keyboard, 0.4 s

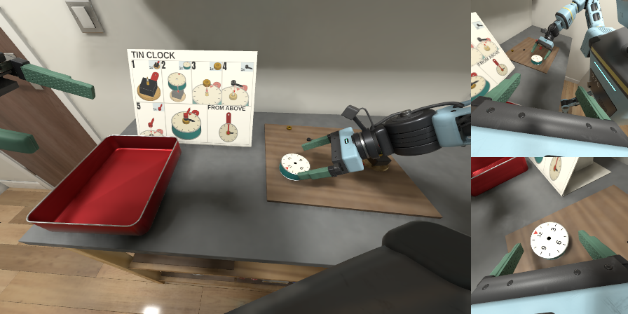R 197 320 306, -70 65 28, 37 0 93, 110. L -223 98 180, 91 41 11, 11 2 -99, 110. Base. Camera 1240, 0 71 70, 100 0 0

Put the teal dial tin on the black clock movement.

R> a17 f24 w5
